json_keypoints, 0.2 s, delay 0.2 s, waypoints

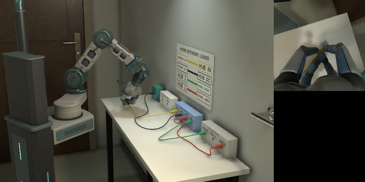R 471 -33 40, 7 52 -85, 99 -14 0, 12, tips 0 -15 159, 27 0 159, 0 16 159, 12 0 137. Base. Camera -939 -1351 666, 72 63 -28, 66 -75 0
{"arm": {"points": [462.6, -95.3, 141.8, 455.6, -30.3, 39.8, 487.4, -34.8, 39.9], "thumb": [0.0, -15.4, 158.9], "index": [26.8, 0.0, 158.7], "middle": [0.0, 15.7, 158.9], "ring": [11.7, 0.0, 137.1]}, "base": [0.0, 0.0, 0.000]}

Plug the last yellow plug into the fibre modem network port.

{"arm": {"points": [462.6, -95.5, 140.8, 461.6, -31.4, 38.9, 481.4, -34.1, 38.9], "thumb": [0.0, -12.0, 156.7], "index": [18.8, 0.0, 157.6], "middle": [0.0, 5.7, 153.9], "ring": [11.3, 0.0, 136.9]}}
